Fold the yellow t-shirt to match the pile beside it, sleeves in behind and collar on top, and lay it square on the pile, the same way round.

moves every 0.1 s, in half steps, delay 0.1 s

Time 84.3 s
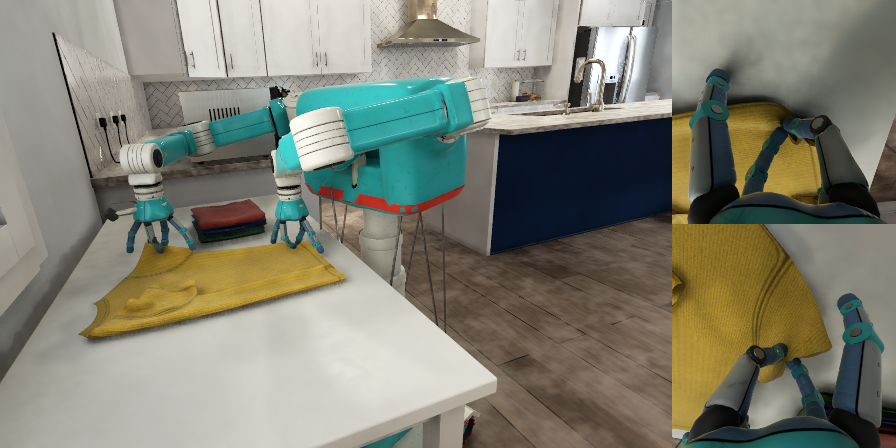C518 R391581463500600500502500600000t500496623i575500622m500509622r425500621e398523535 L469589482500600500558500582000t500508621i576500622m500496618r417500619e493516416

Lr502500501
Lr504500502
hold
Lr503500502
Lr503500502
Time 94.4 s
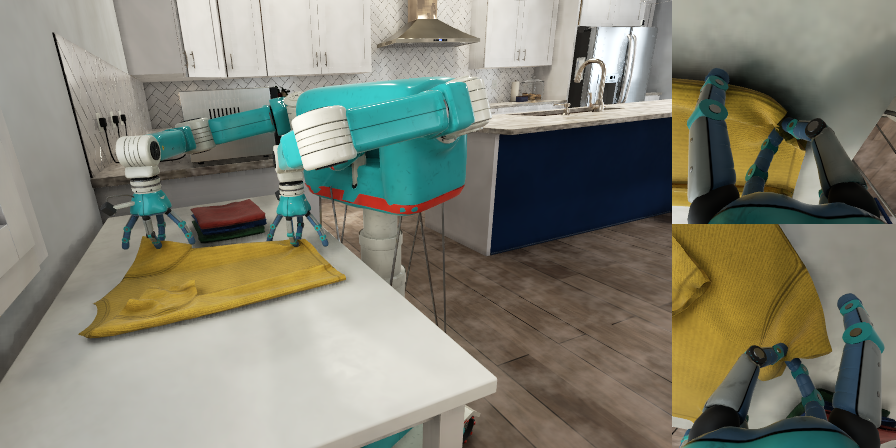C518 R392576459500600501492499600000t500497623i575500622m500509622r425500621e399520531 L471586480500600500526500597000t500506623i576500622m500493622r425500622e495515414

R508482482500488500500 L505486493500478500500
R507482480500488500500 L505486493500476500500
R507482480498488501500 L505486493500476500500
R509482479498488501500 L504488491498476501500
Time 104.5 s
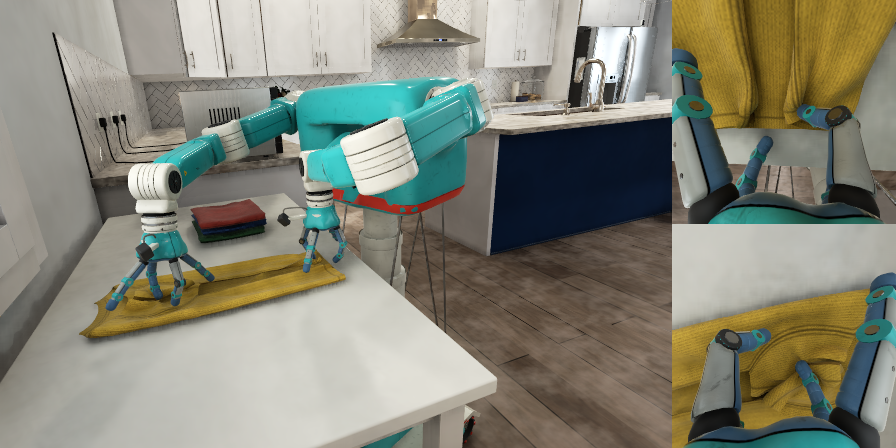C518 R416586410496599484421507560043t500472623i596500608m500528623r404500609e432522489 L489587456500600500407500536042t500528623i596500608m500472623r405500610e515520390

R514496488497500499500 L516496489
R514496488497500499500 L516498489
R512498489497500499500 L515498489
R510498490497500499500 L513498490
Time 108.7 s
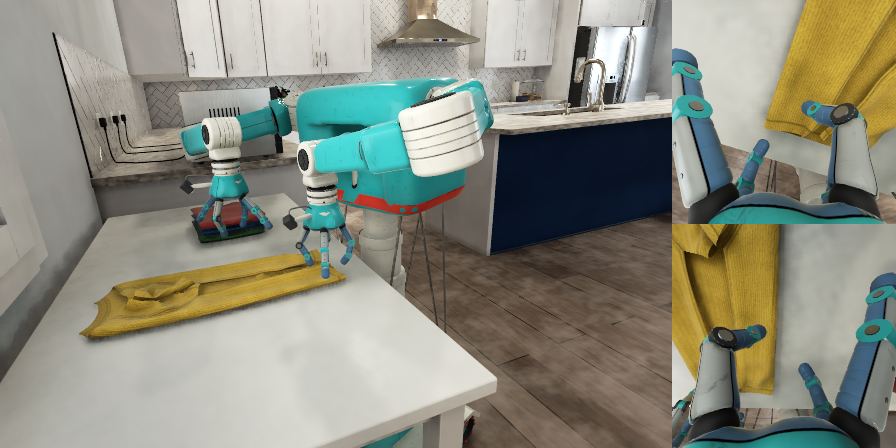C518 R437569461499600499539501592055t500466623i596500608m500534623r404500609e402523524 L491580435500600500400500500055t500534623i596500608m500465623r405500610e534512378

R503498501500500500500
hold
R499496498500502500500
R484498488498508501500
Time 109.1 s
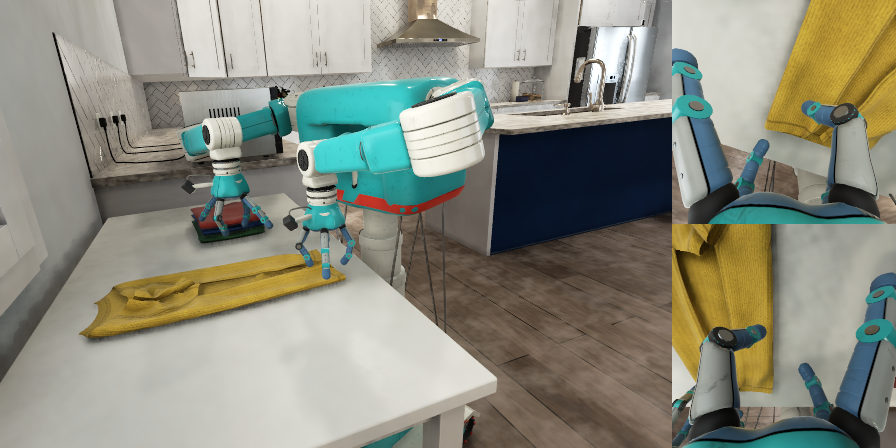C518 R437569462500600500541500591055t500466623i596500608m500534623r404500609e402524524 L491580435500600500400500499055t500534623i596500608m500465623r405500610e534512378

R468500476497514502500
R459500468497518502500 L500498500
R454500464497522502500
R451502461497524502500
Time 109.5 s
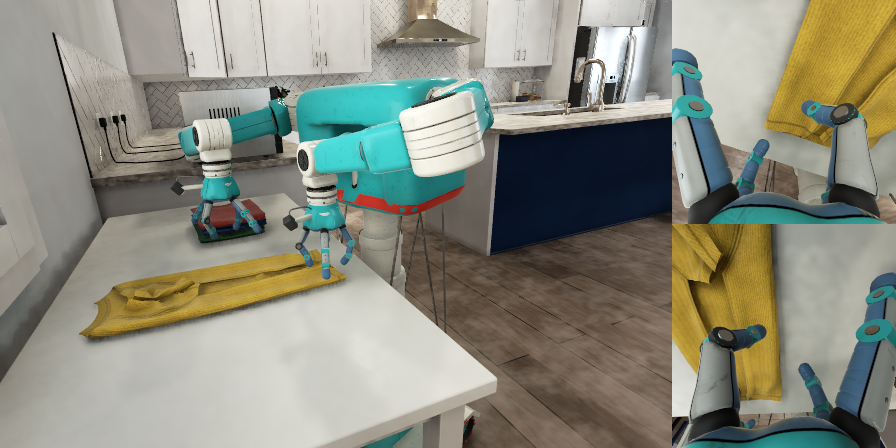C518 R431570457499600498549502587055t500466623i596500608m500534623r404500609e402523524 L491580435500600500400500499055t500534623i596500608m500465623r405500610e534512378

R450504459497524502500
R450506459495524503500
R450508459495524503500
R451510461495522503500
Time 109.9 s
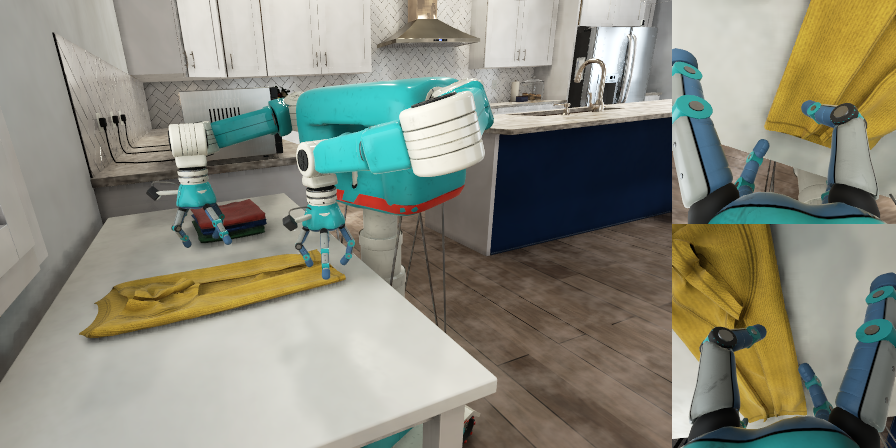C518 R420571448498600496564504577055t500466623i596500608m500534623r404500609e404523520 L491580435500600500400500499055t500534623i596500608m500465623r405500610e534512378

R456512463497520502500
R461512467497518502500
R466512471497514502500
R471514477497512502500
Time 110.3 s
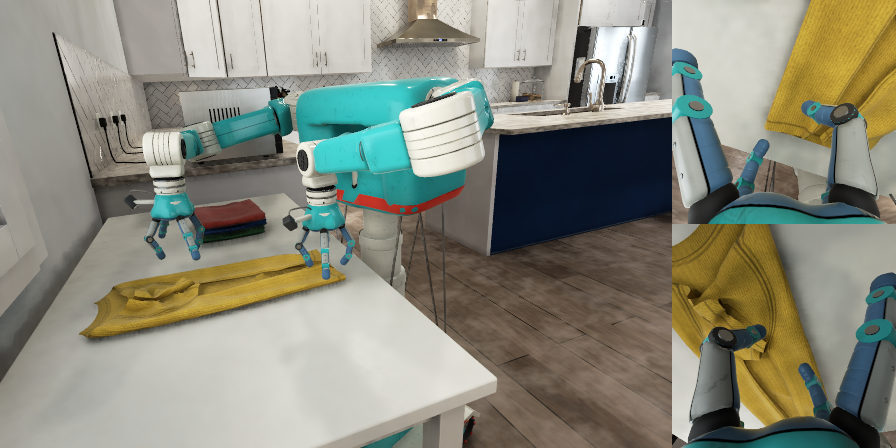C518 R410575440496600495575507566055t500466623i596500608m500534623r404500609e406523515 L491580435500600500400500499055t500534623i596500608m500465623r405500610e534512378

R479516479498508501500
R485516485
R490516490
R491518491
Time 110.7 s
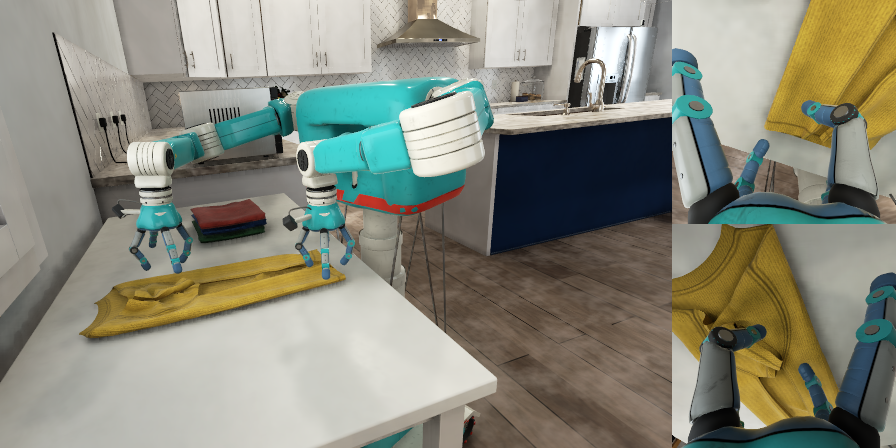C518 R405579435495600494579507561055t500466623i596500608m500534623r404500609e409524511 L491580435500600500400500499055t500534623i596500608m500465623r405500610e534512378

R495518491
R498518492
R500518496
R501516497
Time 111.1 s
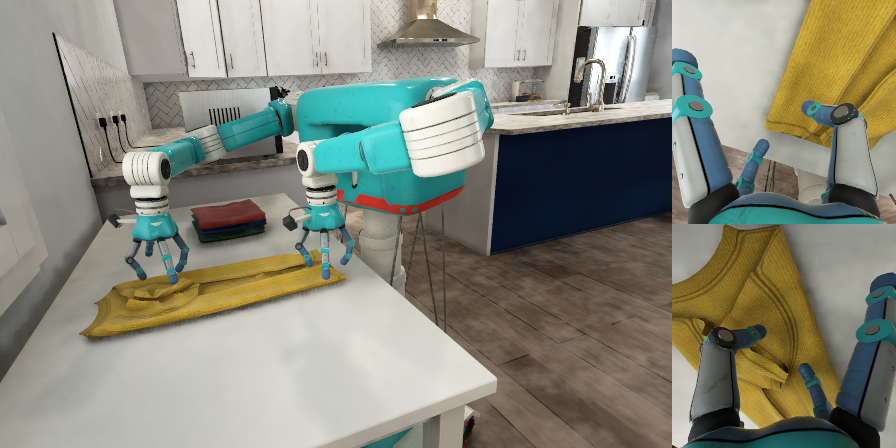C518 R403583433495600494579507561055t500466623i596500608m500534623r404500609e411525509 L491580435500600500400500499055t500534623i596500608m500465623r405500610e534512378

R501512497498502501500
hold
hold
hold
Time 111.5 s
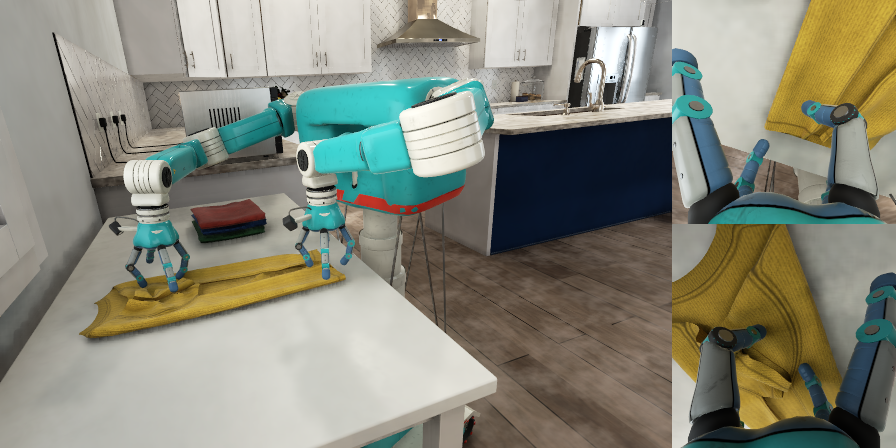C518 R403587433495600494579508560055t500466623i596500608m500534623r404500609e412527508 L491580435500600500400500499055t500534623i596500608m500465623r405500610e534512378

R501498497
R503500494
R507502492500498500500
R506500490
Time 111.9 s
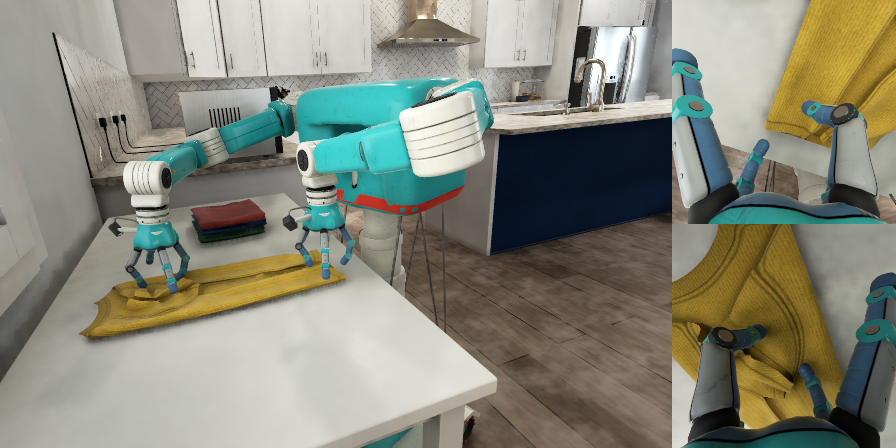C518 R404587432495600494579508561055t500466623i596500608m500534623r404500609e413527507 L491580435500600500400500499055t500534623i596500608m500465623r405500610e534512378

R505498488
R507498487
R510498485
R509496483
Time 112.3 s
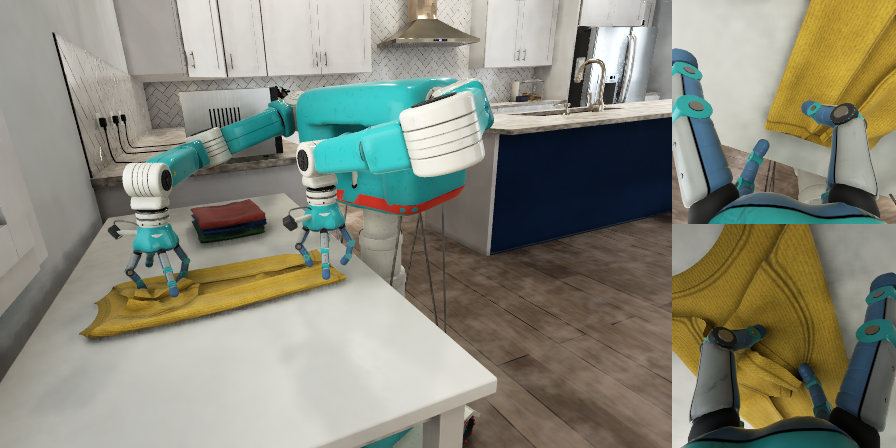C518 R405588429495600494579508561055t500466623i596500608m500534623r404500609e415527504 L491580435500600500400500499055t500534623i596500608m500465623r405500610e534512378

R510494481
R510494481
R513494482
R515496482
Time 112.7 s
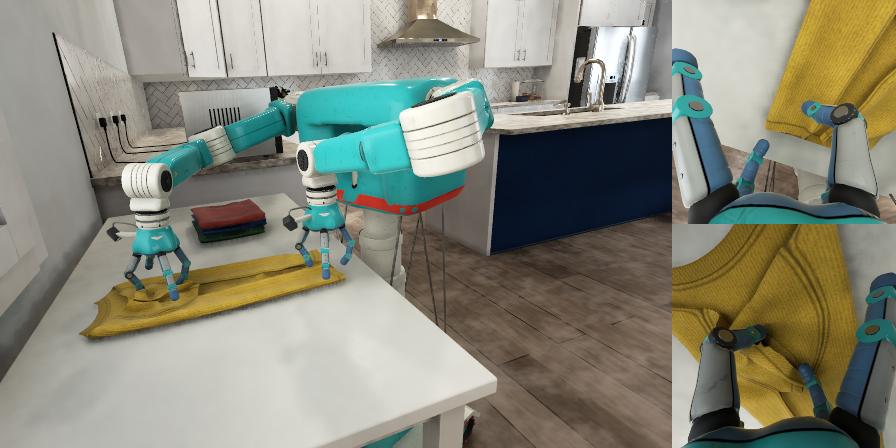C518 R407587425495600494579508561055t500466623i596500608m500534623r404500609e419526500 L491580435500600500400500499055t500534623i596500608m500465623r405500610e534512378

R516494480
R516494480
R516494480
R519494480
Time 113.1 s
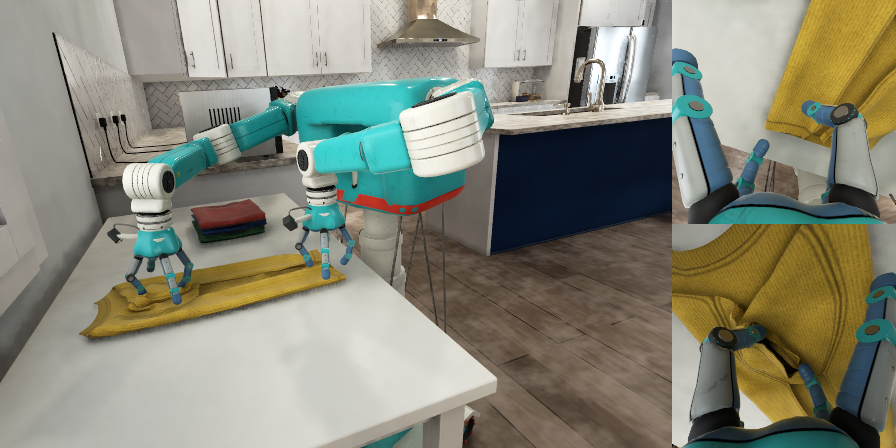C518 R410587420495600494579508561055t500466623i596500608m500534623r404500609e424524495 L491580435500600500400500499055t500534623i596500608m500465623r405500610e534512378

R519492480
R517494481
R516494484497500499500
R515494485495500498500
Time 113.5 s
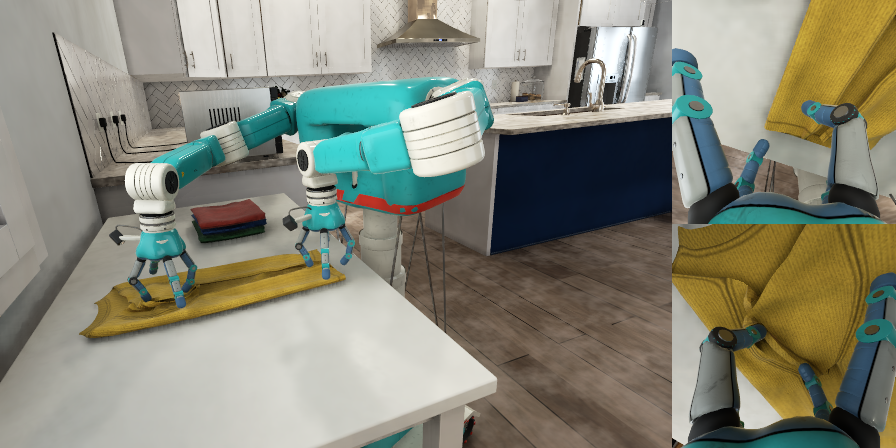C518 R414586416495600494579508561055t500466623i596500608m500534623r404500609e430523490 L491580435500600500400500499055t500534623i596500608m500465623r405500610e534512378

R514496488495500498500
R512496489495500498500
R512494489495500498500
R510494492495500498500
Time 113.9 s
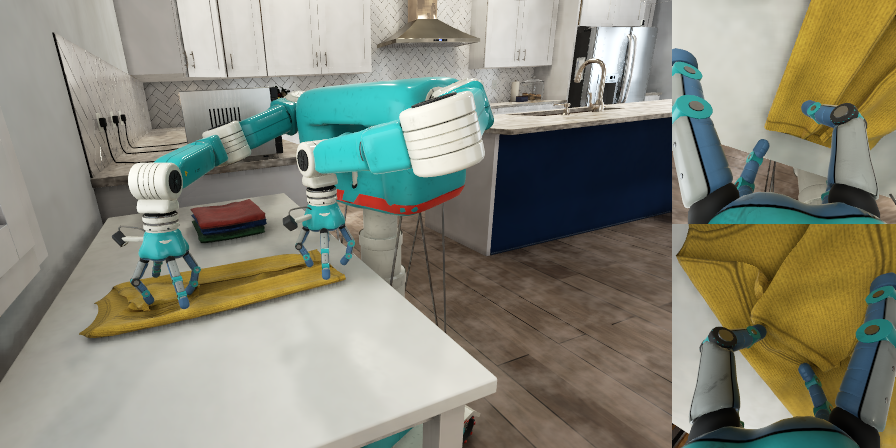C518 R416586413496599490579509561055t500466623i596500608m500534623r404500609e432523489 L491580435500600500400500499055t500534623i596500608m500465623r405500610e534512378

R507496496
hold
hold
hold
R502488503t500504500m500496500 Lt500496500m500504500
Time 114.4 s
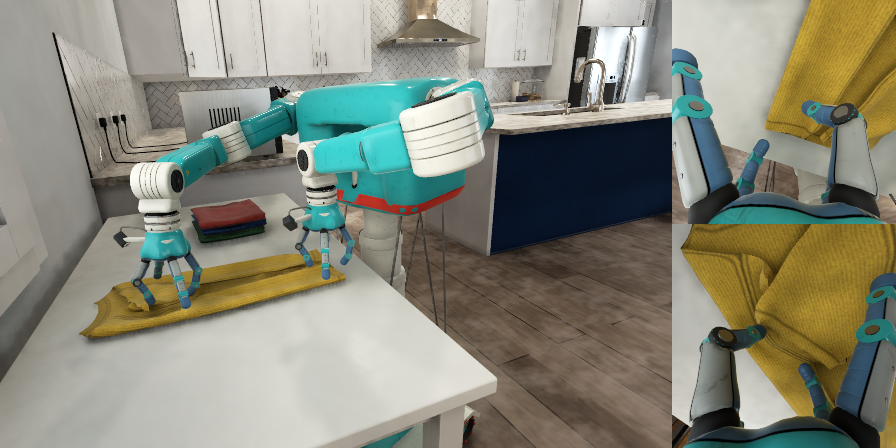C518 R418586412497599488579510561055t500466623i596500608m500534623r404500609e432523489 L491580435500600500400500499055t500534623i596500608m500465623r405500610e534512378

R506478506t500504499i500500501m500494499 Lt500495499i499500501m500507499r499500499
R510472510t500515496i497500503m500478493r504500503 Lt500484495i497500503m500522493r501500501
R511470512t500503499i499500501m500495499r499500500 Lt500496499i500500501m500505499r499500499
R512472514t500513496i498500502m500483494r503500502 Lt500503501i501500499m500496501r498500498
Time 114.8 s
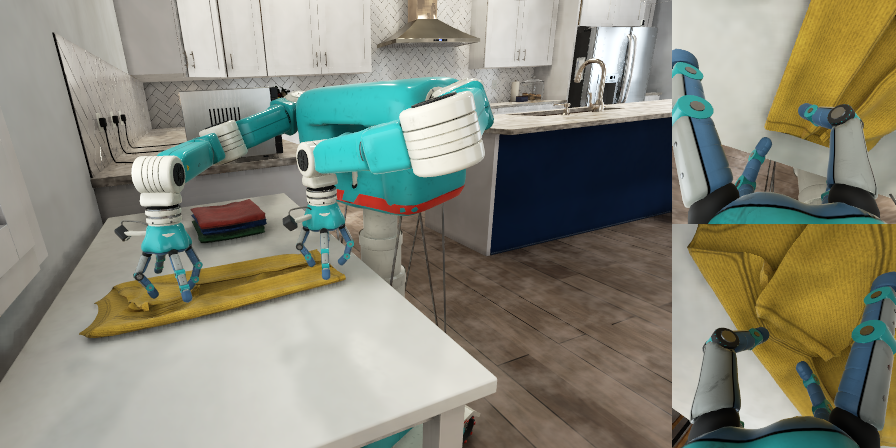C518 R419582413497599488579510561041t500472622i596500609m500526621r405500609e429522491 L491580435500600500400500499040t500527622i596500609m500474622r405500610e534512378

R515474515t500494502i502500498m500509503r498500498 Li501500499m500491503
R517480518r498500499e479508521 Li502500498
R521484521500502500500m500512504
R523488529502506499500t500497501i503500497
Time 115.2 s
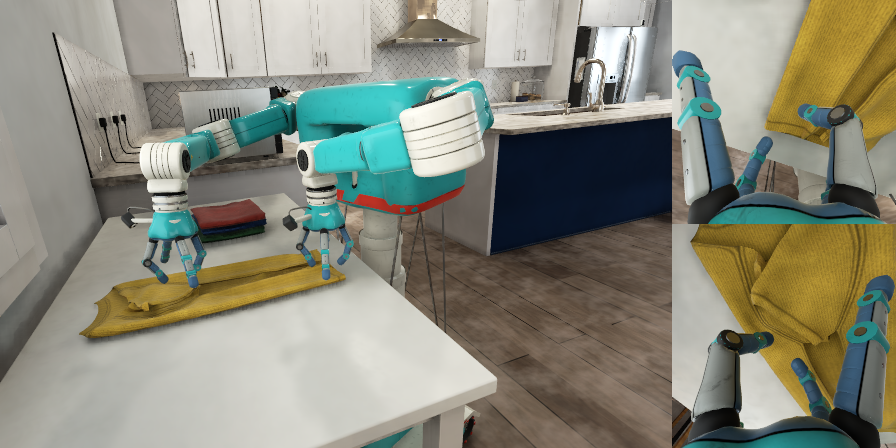C518 R421577416497599488579510561037t500473622i594500610m500524621r405500609e424522495 L491580435500600500400500499045t500530623i595500610m500471623r405500610e534512378

R526490534503508498500
R530492541503510498500
R531492547503514498500
R534492552505518497500
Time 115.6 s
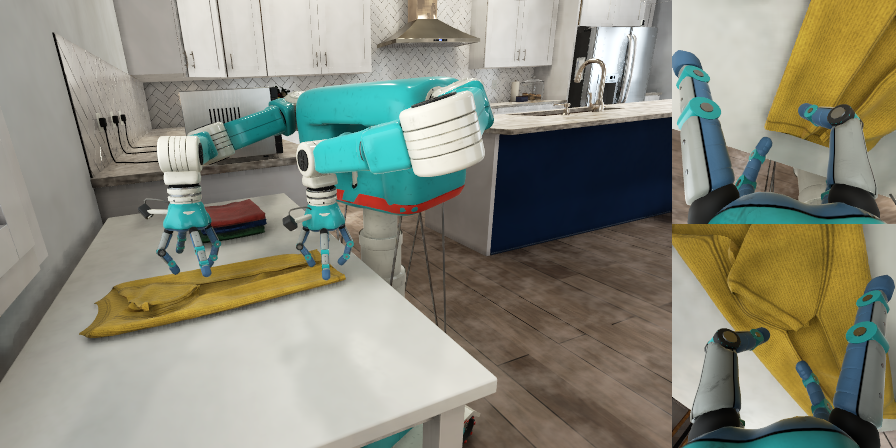C518 R426575421497599489582509557046t500470623i594500610m500529623r403500608e418524500 L491580435500600500400500499046t500530623i595500610m500471623r405500610e534512378

R536492556507522496500
R538494559507524496500
R539494561505524497500
R541494562505524497500
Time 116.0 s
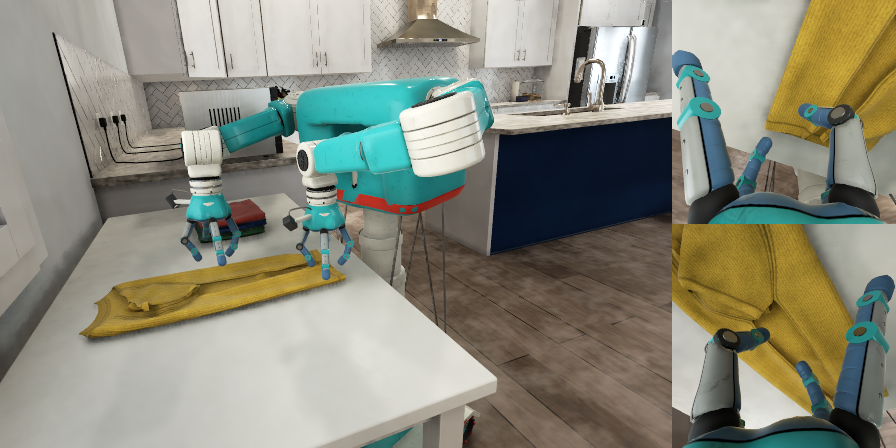C518 R434574434498600494590505542046t500470623i594500610m500529623r404500608e413526507 L491580435500600500400500499046t500530623i595500610m500471623r405500610e534512378

R541494562507524496500e484508525
R542496559507522496500e483498523
R543496556505522497500e486496519
R542496550503518498500e487486514 L501498502
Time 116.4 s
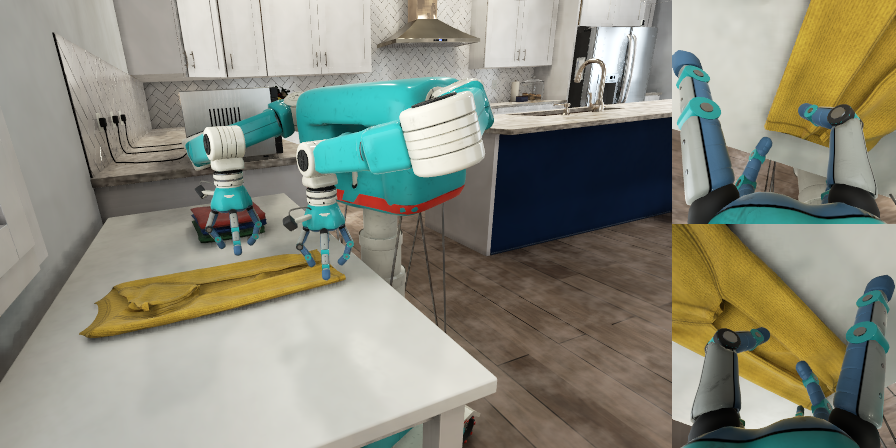C518 R443573447499600498597501526046t500470623i594500610m500529623r404500608e410528512 L491580435500600500400500499046t500530623i595500610m500471623r405500610e534512378

R541498546503516498500e490486510
R542500538502514499500 L501500502
R544504533500510500500 L501502502
R544508526500508500500 L500502504
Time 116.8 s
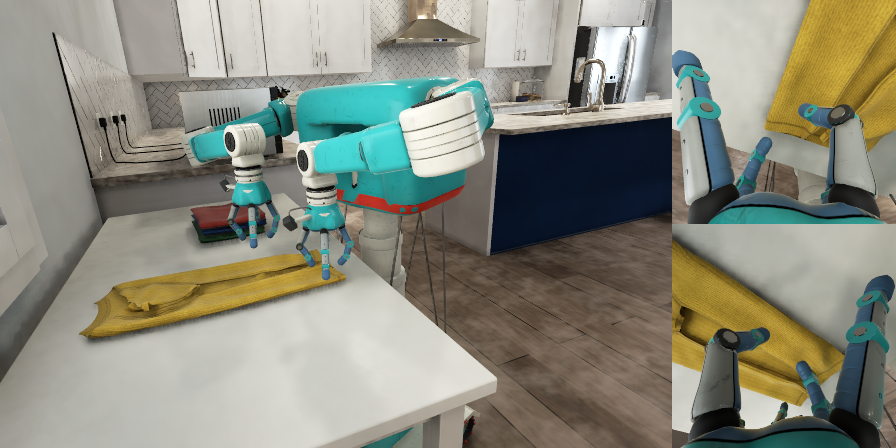C518 R452573457500600499599500513046t500470623i594500610m500529623r404500608e408526515 L491580435500600500400500499046t500530623i595500610m500471623r405500610e534512378

R546512520502508499500
R546514518503508501500 L501500502
R545516514501506502500 L501502502
R543518511500506500500 L499502503
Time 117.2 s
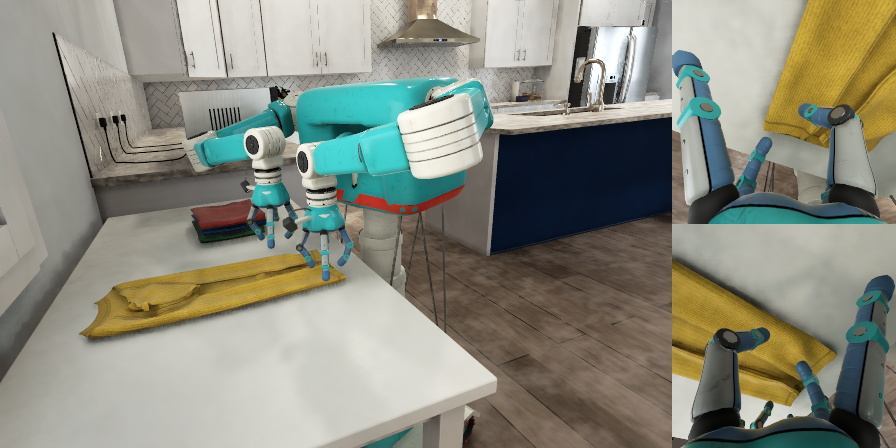C518 R460575461500600500600500508046t500470623i594500610m500529623r404500608e410530512 L490581435500600500400500499046t500530623i595500610m500471623r405500610e533513378

R542518509499506498500 L499502503
R539516508500504500500 L501502502
R538516506500504500500 L502500503
R532514505 L502500503
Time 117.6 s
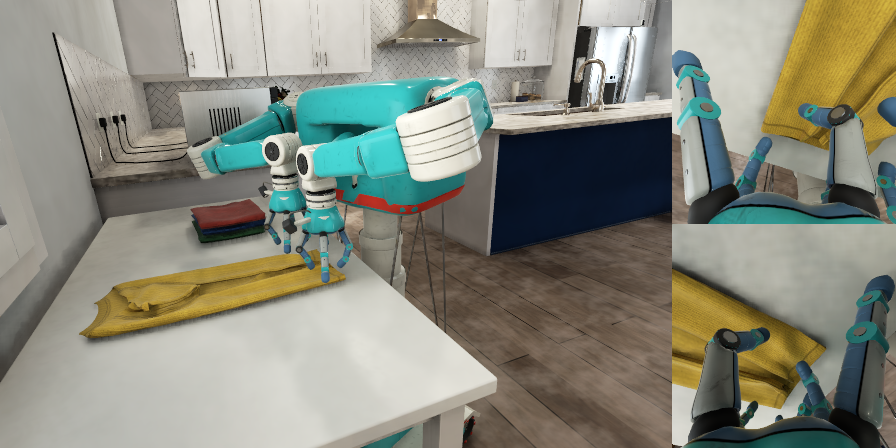C518 R469579464500600500600500503046t500470623i594500610m500529623r404500608e414534509 L490582435500600500400500499046t500530623i595500610m500471623r405500610e533514378

R528512505 L501500502
R517506502
R507500501498502501500
hold
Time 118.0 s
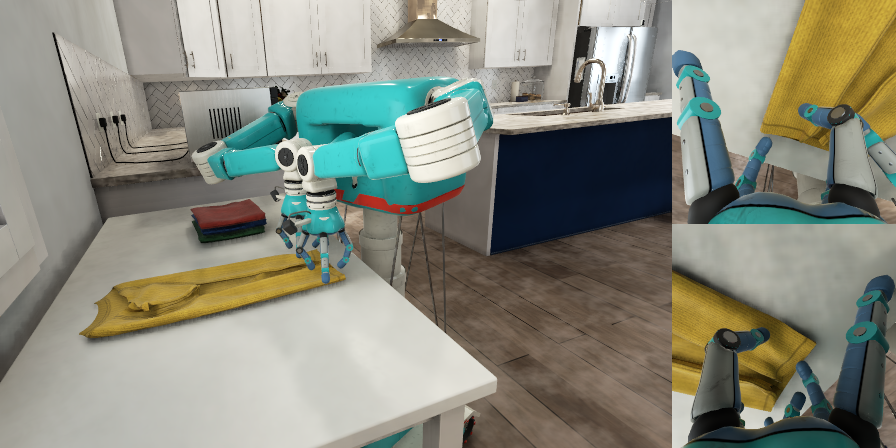C518 R476583465500600500600500502046t500470623i594500610m500529623r404500608e417536507 L490582436500600500400500499046t500530623i595500610m500471623r405500610e533514378

R501498502500500500500
L501498502
R501502502 L501504502
R503508501 L501510502
